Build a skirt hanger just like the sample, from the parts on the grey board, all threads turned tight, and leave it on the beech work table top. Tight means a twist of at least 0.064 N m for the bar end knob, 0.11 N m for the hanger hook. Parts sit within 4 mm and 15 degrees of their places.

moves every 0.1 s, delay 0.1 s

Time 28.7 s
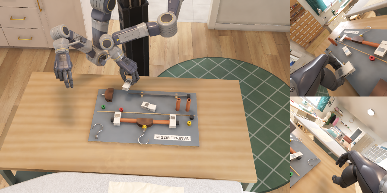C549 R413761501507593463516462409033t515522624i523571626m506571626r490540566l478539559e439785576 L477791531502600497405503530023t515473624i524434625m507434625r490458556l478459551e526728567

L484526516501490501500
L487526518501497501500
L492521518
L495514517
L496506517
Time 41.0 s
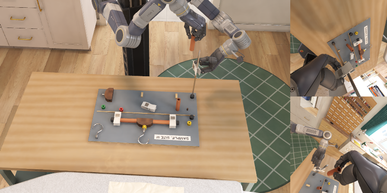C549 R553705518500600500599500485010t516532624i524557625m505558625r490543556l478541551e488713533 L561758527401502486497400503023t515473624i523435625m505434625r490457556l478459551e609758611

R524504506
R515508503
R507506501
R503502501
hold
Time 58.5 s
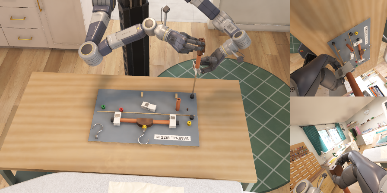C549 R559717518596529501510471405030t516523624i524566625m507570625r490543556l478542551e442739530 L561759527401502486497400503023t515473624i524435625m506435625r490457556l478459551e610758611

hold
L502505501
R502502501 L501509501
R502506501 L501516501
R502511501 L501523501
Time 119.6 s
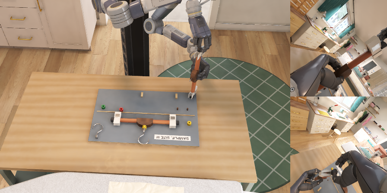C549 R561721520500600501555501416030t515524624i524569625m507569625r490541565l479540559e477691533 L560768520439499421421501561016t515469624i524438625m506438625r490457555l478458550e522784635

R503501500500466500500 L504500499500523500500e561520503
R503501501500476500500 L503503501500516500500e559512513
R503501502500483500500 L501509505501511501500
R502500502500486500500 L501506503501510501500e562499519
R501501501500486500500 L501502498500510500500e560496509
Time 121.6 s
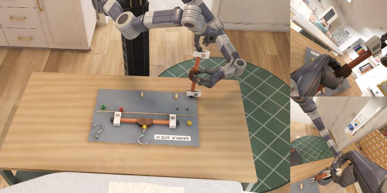C549 R561722521499600500578500563030t515524624i524569625m507569625r490540566l478539560e488702534 L560769521402499520520500598016t516470624i524438625m505439625r490457555l478458550e600768613

R502500499
hold
hold
hold
R501500500
R500501499501500500500 Lt500472489
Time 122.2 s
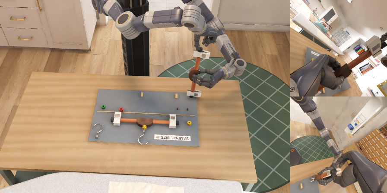C549 R561721520499600500578500563030t515524624i524569625m507569625r490540566l478539560e487702534 L560769521402499520520500598016t516470624i524438625m505439625r490457555l478458550e600768613

R500505499
R501509500t500504500i500496500m499495500
R502509501t500505500
R502507500t500505500i500495500m500495500
R502504500t500505500i500495500m500495500
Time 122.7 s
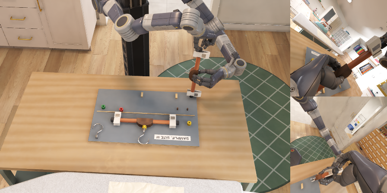C549 R560725520500600501578500563021t515529624i524565625m506565625r490540566l478539560e486705533 L560769521402499520520500598016t515470624i524438625m505439625r490457555l478458550e600768613

Rt500504500i500495500m500495500
Rt500502500i500495500m500495500
Rt500503499i500499499m500498499
Rt501511497i499496499m500496498r500501498l500500498
R502501500500503501500t502518494i499494497m500494496r500500497l501500497 L501501501499499500500
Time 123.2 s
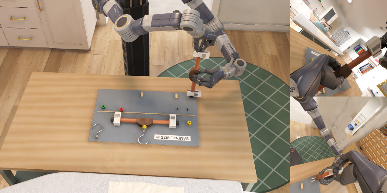C549 R560725520500600501578500563016t515530624i524562625m506561625r490540566l478539559e486705533 L560769521402499520520500598016t515470624i524439625m505439625r490457555l478458550e600768613

R502501501500514501500i499493498r500500497e466506485 L501502502500492499500e497507512
R501500501499528500500t501512496i499494498m500495498r500500497l501501497 L502502503500484499500
R500500502499540500500t501511497r500500497 L501502505500477500500
R500500502500548500500i498493498r500500497l501501498e447499486 L501502506500472500500
R501500502500551500500t501513496i498492497m499493497r500500497l500500498 L501502507500470500500
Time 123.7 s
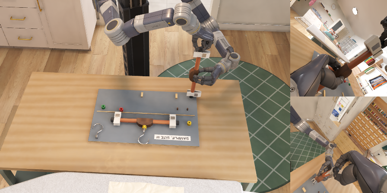C549 R560725520499600501599501510015t515532624i524562625m507561625r490540561l479540555e472705527 L560769521401500487487500599016t515469624i524438625m505439625r490457555l478458550e592779630

R502501503500551500500t502516495i498491497m499492497l500500498 L501503506500470500500e452525535
R502500503500542500500t502517494r500501497l500500498 L501502505500476500500e455518523
R502500501500531500500l500501498 L502502504500482500500
R503501501500525500500 L501503503501486500500
R502501501500523500500i499491497r499501499l500501499e484489500 L500501502500487500500
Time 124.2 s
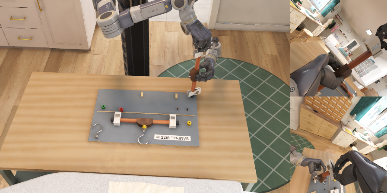C549 R560725521500600500581500442014t515532624i523562625m506560625r490541557l479541552e470696529 L560769521415501447447500585016t515470624i524439625m505439625r490457555l478458550e566789643

R502500502500524500500t502514496i499492498m500494498l500501499 L500499502499487500500e427505485
R501501502501530501500t501511497i499493498m500495498r500501499 L499501503499483500500e413496482
R502502501501536501500r500501499 L497506505501479500500e418486494
R503500501500539500500r500502499 L498505506501478500500e431479503
R503500502499537500500i499494498 L498504505501480500500e442477505
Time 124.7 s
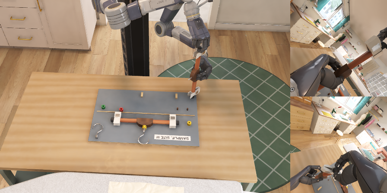C549 R559725521500600501534501406014t514532624i524562625m506560625r490543556l478542551e481688535 L560768521439500421421501561016t515470624i524438625m505439625r490457555l478458550e526785638

R503501501499531500500t501508498i499496499m500497499r500501500 L499503504500483500500
R503501500500518500500t500502500i500499500m500499500r500499500 L500503502500489500500
R503501499501507500500t500499500i500501500m500501500 L500503501
Rt500498500i500502500m500502500r500499500 L500503501500499500500
R502501501500496501500t500497500i500504500m500504500 L501503501500503500500
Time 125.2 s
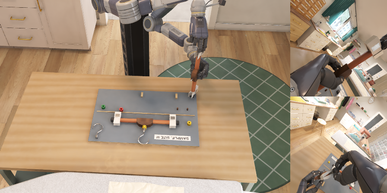C549 R560725521500600500504500400018t514530624i524563625m506562625r490542556l478542551e488687539 L560769521454501411411501546016t515470624i524438625m505439625r490457555l478458550e516780640

R502500501500481501500t501495500i500505500m500506500r500500501l500500501 L502503501500511500500
R503500501500468500500t501496500m500506500r500500503l500499504e447501477 L503502500500518500500
R502501500500462499500r500499503l500499503 L503502499500522500500
R501501500500460500500m500501500r500498506l501498505 L503502498500524500500e562517500
R502500500500460500500r500500504l500499503 L503504499500524500500
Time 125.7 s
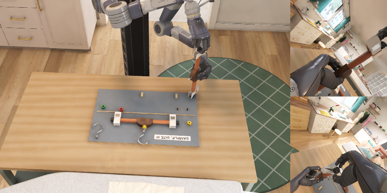C549 R559725521499600500557500418028t515525624i524568625m506569626r490541560l478540555e475690532 L560768521427501431431502573016t515470624i524439625m505439625r490457555l478458550e539789638

R502500501500462500500r500500503l500500503e454521483 L503505500500522500500e584503509
R502500501500463500500r500500502l500500502 L502504500500521501500e575495500
R502501500500460500500r500500502 L501503498501523500500t500473489m501517491e569488487
R501502499501455500500r500500502 L501503496501526500500
R501502499501451500500r500500502l501500501 L501502495500529500500i497513495m500516492
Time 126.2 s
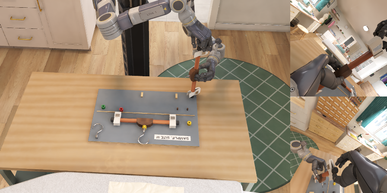C549 R559725521500600500598500481028t515525624i524568625m506568625r490541564l478540558e468702527 L560769521405501470470501595016t515470624i524439625m509439625r490457555l478458550e580785636

R502502499500449500500e502520497 L501502495500530500500i497512496m497513494
R502501500499450500500t500505500i500495500m500495500r500499501l501499501 L501501496500529500500
R502501501500457499500 L500501497499525500500
R502501501500467500500t500505500i500495500m500495500 L500502498499518499500t501472489m499515493
R502501501499483500500t500504500i500501500m500495500 L500502499500509499500
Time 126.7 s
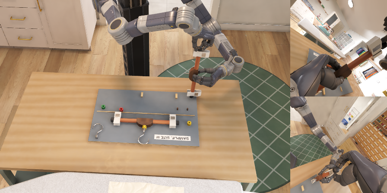C549 R560725521500600501580499559019t515530624i524564626m506564626r490540566l479539559e483706531 L560769521402501518518502598016t514470624i522439625m507439625r490457555l478458550e598771614

R502500501499495500500t500504500m500495500
Rt500500499i499500500m500499500
Rt500505498i499495499m500497498r500500499 Lm498514494
Rt501509497i499493498m500496497r500500497l500500498
Rt501511497i499494498m500495497l501500497
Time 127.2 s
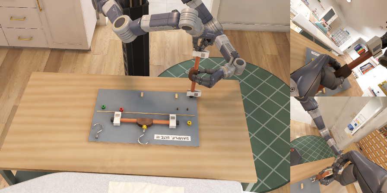C549 R560725521500600500578500563015t515532624i524563625m506560625r490540564l479539558e484705532 L559769521402501520520501598016t515470624i522439625m508439625r490457555l478458550e599770613

Rt501512497i499494499m500495498r500500497
Ri499494499r500500497l501501497
Rr500500497
Ri499493498r500500497l500500498
R502501500r500500497l500500498
L501501499
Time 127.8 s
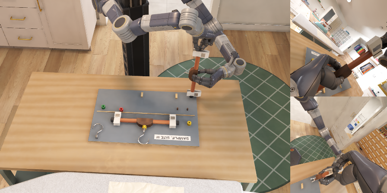C549 R560725521500600500578500563014t515533624i523563626m506560625r491540559l479539554e484705532 L560769521402501520520501598016t515470624i522439625m508439625r490457555l478458550e599770613

hold
Rr499501498l500501498
Lt502471489i499511496m497514493
hold
R502501501500510500500r500502499l500501499 L502502501500495500500
R501501501500524500500e456507484 L502502503500487500500e491515522
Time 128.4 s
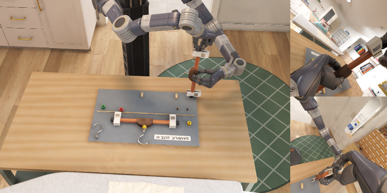C549 R560725521500600500581500558014t515532624i523563625m506560625r490541557l479541551e482706531 L560769521401501517517501599016t515470624i522439625m507439625r490457555l478458550e598771614

R500501501500537500500 L501503504500478500500
R500501501500547500500t502514496i499492498m500495498r500501499l500501500 L501503505500472501500m499515492
R500501502500551499500t502516495i499491497m500494497e450491491 L502503506500470501500
R501501503500551499500t503517494m500493497 L501503506500471500500e449525535
R502501503501547499500 L501503505500472500500e442521526
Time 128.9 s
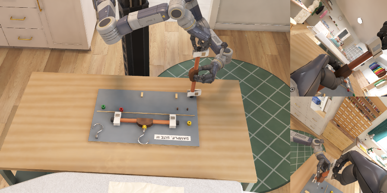C549 R559725521501600499597499477014t514533624i524562625m506560625r490543556l478542551e466700527 L560769521405500468468501595016t515470624i522439625m507439625r490457555l478458550e579785637

R503501502501541499500e484485501 L501503504500475501500
R503501502500538500500t503516495e492495500 L501503503500478501500
R503501502500537500500 L500502502500479500500
R503501502501539500500 L499501502501477500500e413492492
R503501502501542500500 L499502503501476500500
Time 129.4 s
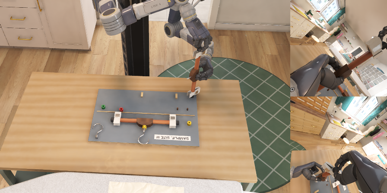C549 R559725522501600498556498417013t515533624i524563625m506560625r490543556l478542551e475693531 L560769520428499430430501572016t514470624i522439625m507439624r490457555l478458550e538789638

R503501502500540500500e510489507 L498503505500477500500
R504501502500536500500t503514495m499494497 L499503505500479500500
R503501502500525500500t501507498i499496499m500497499 L499503504501486501500
R503501501500512500500t500499500i500501500m500501500 L500503503501494501500
R503501500501504500500t500499500i500502500m501502500 L500503501500498500500
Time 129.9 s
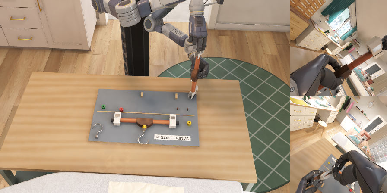C549 R559725523501600497505497400015t514532624i524563625m506561625r490543556l478542551e488690538 L560769521453500412412500547016t514470624i522439625m507439624r490457555l478458550e516780639

Rt500498500i500503500m500503500
R502501500500489501500t500497500i500504500m500504500e466497485 L501503501500506500500
R502501500500474501500t500495500i500504500m500506500r500499502l500499501 L502503500500515500500
R502501500500464500500i500502500r500498506l501498505 L503503499500521500500
R502501500500460500500t501497500r500499504l500499503e440512476 L504502499500524500500
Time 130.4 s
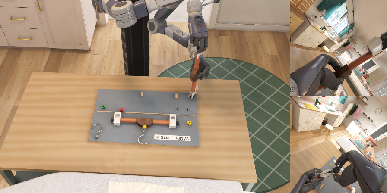C549 R559725522501600498537498407026t514527624i524568625m507568625r490541558l478541552e480691534 L560769521438500422422501562016t514470624i522439625m507439624r490457555l478458550e528786638

R501500500500460500500r500498504l501499505 L503503499500524500500t504471489
R502500500500461501500r500499505l500499504 L503504500500523500500
R502500500500463501500e457523486 L502504500501522500500
R502501499501462500500l500499502 L502503499501522500500e571491493
R502501498501458501500r500500502 L501503497500524500500
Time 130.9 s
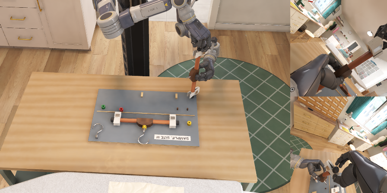C549 R559725522501600499590499456028t515526624i524568625m507568625r490540565l478539558e468700528 L560769521410500456456501590016t515470624i523439625m507439624r490457555l478458550e570788640

R502501498500453501500l501500501 L501503495500527499500
R502502499500449501500 L501503495500529499500
R503502499500448500500i499498500m500499500e506515500 L501503496500530499500
R503502500500453500500t500504500i499495500m500496500 L500502496500527499500
R503501501500461500500i500495500 L499501497500523499500
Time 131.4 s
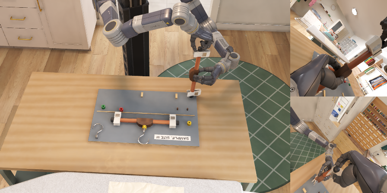C549 R560725521500600501590499544026t515526624i524566625m507567625r490540566l479539559e478707529 L560769521400501507507501600016t515470624i523439625m507439624r490457555l478458550e596774620

R503500501499475500500i500495500m500496500 L499501499500515500500
R502500500499490500500t500503500i500495500m500496500
Rt500503500i500495500m500496500
Rt500501500i500495500m500495500
Rt500504499i500498499m500499499 Li499510497
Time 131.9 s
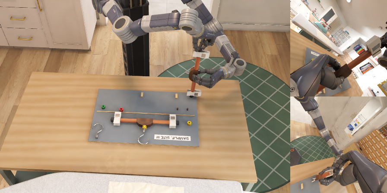C549 R560725521501600500578499563017t515529624i524560626m507562626r490540566l479539559e484706532 L560769521402501520520502598016t515470624i522439625m507439624r490457555l478458550e599770613

Rt501511497i499496498m499496498r500500498l500500498
Rt501519494i498493497m499494497r500500497
Rm499493497l501500497
Ri499491497m500492496r500500497
Ri499491497r500500497l501501498
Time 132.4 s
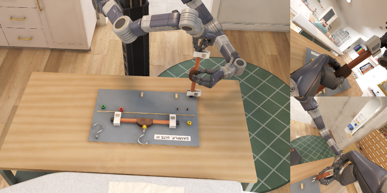C549 R560725521500600500578499563014t516532624i524559625m506562625r490540563l479539556e484706532 L560769521402500520520502598016t515470624i522439625m507439624r490457555l478458550e599770613

Rr500500497l500500498
R501500501m500492497r500500497l500500498
hold
Rr500501497l500501498
hold
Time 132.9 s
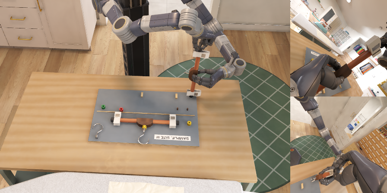C549 R559725521500600500578499563014t515531624i524558625m506562625r491540559l479540553e484706531 L559769521402500520520502598016t515470624i522439625m507439624r490457555l478458550e599770613

hold
R502500501500514501500t501517495r499501499l500501498 L502502501500492500500e496506511
R502500501500529501500 L502502503500483499500
R501500501499541501500e449504484 L501502505501476499500
R502500501499549501500r500501499 L501503506501472500500
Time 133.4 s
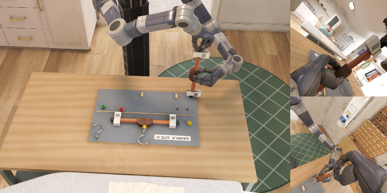C549 R560725521499600500596501529013t515532624i524558625m506562625r490541557l478541551e475707528 L560769521400501498498501600016t516470624i523438625m507439625r490457555l478458550e594777625

R503500502500551500500e457490492 L501503506500470500500
R503501502500550500500 L501503505500470500500
R503501501500545500500t503517494r500502499l500501500e476479500 L502503504500473500500
R504500500500539500500 L502503504501477500500
R504501500501535500500 L502502503501480499500
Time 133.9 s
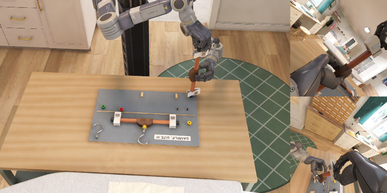C549 R560725521499600499584501445013t515532624i524558625m507562625r490543556l478542551e470696529 L559769521414501449449501586016t516469624i523438625m507438625r490457555l478458550e563789641

R503501500501535500500e493485503 L502501503500480499500
R502501501500538501500 L500501503500478500500e415491492
R502500501500540501500 L499502504501477500500e427484501
R503500501500538501500 L498503506501478500500e442481509
R504501500500535501500t502515495i498493498 L499504505501480500500e451479509
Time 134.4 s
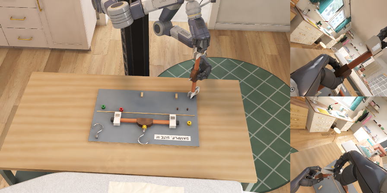C549 R560725521498600501528501404013t515532624i524558625m507562625r490543556l478542551e484688536 L560769521442502418418501558016t515469624i523438625m507438625r490457555l478458550e525785640

R504501500500525500500t501507498i499497499m500496499 L499504503500486500500e465483505
R503501500500512500500t500499500i500500499m500501500 L499503502500493500500e479489502
Rt500498500i500501500m500502500
Rt500498500i500503500m500503500
R503500501500489500500t500497500i500504500m500504500 L502504501500507501500
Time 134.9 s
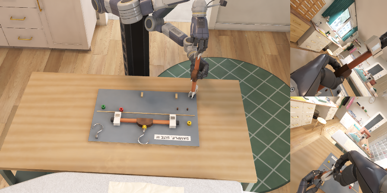C549 R560725521499600501504501400018t515529624i524561625m507565625r490543556l478542551e490688540 L560769521454502411411501546016t515469624i523438625m507438625r490457555l478458550e518781641

R503500501500474500500t500496500i500508500m500505500r500499502l500499501 L503504500500516501500
R502501501500463500500i500506500r500498506l501498505 L503503499500521500500
R501501501501458500500m500501500r500498504l500498503e441510475 L503503499500524500500e556517496
R501500501501457499500r500498506l501498506 L503504499500526501500
R501500501500456499500r500499505 L503505500501526501500
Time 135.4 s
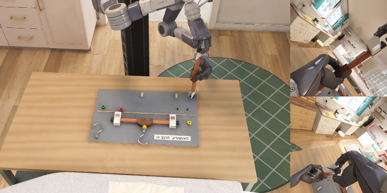C549 R560725521498600501565502424027t515526624i524568625m507569625r490541561l478540555e474692531 L560769520423501436436501577016t515469624i523438625m507438625r490457555l478458550e547790640

R502500501500456499500r500499505e456526484 L503504499501526500500e582495496
R501501500501454500500r500500502l500500502 L502503498500527500500
R500501499501452500500r500500501 L501503496500528500500
R501502499500450499500e488527494 L501503495500529500500
R501502500500448499500 L500503495500530500500
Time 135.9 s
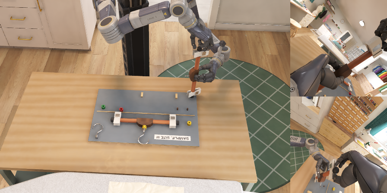C549 R560725521499600500600501503028t515526624i524568625m507568625r490540566l479539559e470705527 L560769521401501483483501599016t515469624i523438625m507438625r490457555l478458550e586783631

R501501500500451499500 L500502495500528500500e536468450
R502501500500459500500 L499502496500524500500
R502501501500471500500 L499502498500517500500
R501501502500485500500 L499501500500508499500
R501500501499496500500
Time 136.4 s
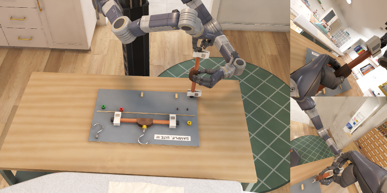C549 R560725521500600501578499563028t515526624i524568625m507568625r490540566l479539559e484706531 L560769521402501520520502598016t516469624i523438625m507438625r490457555l478458550e598770612

hold
hold
hold
hold
R502501500
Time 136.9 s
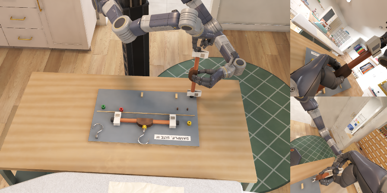C549 R560725521500600500578500563028t515526624i524568625m507568625r490540566l479539559e484706531 L559769521402501520520502598016t516469624i523438625m507438625r490457555l478458550e598770612

hold
Rt500504500i500496500m500495500
R500500500500500499500
R500500499i500496500m500495500
Rt500498500i500496500m500495500
Ri500496500m500495500
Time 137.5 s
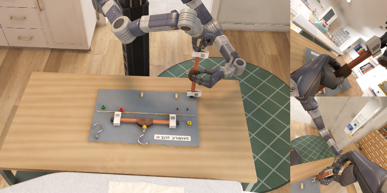C549 R559725521501600500578499563019t515528624i524563625m507562625r490540566l479539559e483706531 L559769521402501520520502598016t516469624i523438625m507438625r490457555l478458550e598770612

R502501501i500496500m500495500
Ri499496500m500494500 Lt501472489i500511496m498517492
Ri499495500m500500499
R501501500500506500500i500495500m500501499 L502502501500497500500
R502501500500519500500t501504500i500499500m499497499 L503502502500489500500
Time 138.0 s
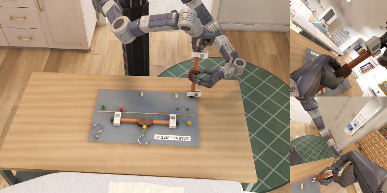C549 R559725521501600500580499560018t514525624i524558626m507559625r490540566l479539559e482707530 L559769521402501518518502598016t515469624i524438625m506438625r490457555l478458550e598771613

R502501500500533501500t501511498i499497498m499493498r500500498l500500498e452506485 L503503504500480500500
R501500501500544501500t502516496i498495497m499490497r500500497l501500497 L502503506500474501500
R502500502501550500500t502517495i498493497m500490496 L502503506500471501500
R503501501501551500500t501517495i499492497m500489495r500500497l501501497e459485495 L502503506500470500500e450526537
R503501501501551500500i499492497r500500497 L502503505500470500500
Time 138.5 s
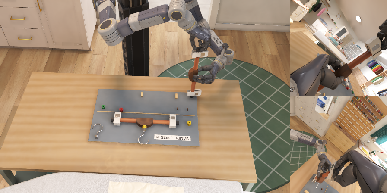C549 R559725521501600500599499483014t515528624i523557625m507558626r490540563l479539556e467703527 L559769521404501472472502596016t516469624i525438625m506438625r490457555l478458550e579785635

R504501502501551500500l500500498 L502503504500470501500
R504501502501551500500i498493498r500500497l500500498e495474506 L502502503500470501500
R504501501501552501500e506473510 L502502503500469500500e403497503
R504501501501553501500r500501497l500501498e516478512 L501503504500468500500
R504501501500547501500e516486511 L499504505501472501500
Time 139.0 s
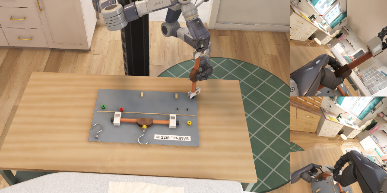C549 R559725521501600500542500409014t514528624i523557625m507558626r491540558l479540553e478688534 L560769521435499424424502565016t515470624i525438625m506439625r490457555l478458550e533787640

R504500502500537501500t501513496i499495498m499491496e511492508 L500503505501478500500
R504501501501523501500t500505499i500498499m500496499r500500501 L500504503500487500500
R503501500501511500500t500499500i500501500m500501500r500499501l500499501 L500504501500494500500
Rt500498500i500502500m500502500 L500504501
R502501501500499501500t500497500i500503500m500503499 L500504501500501501500
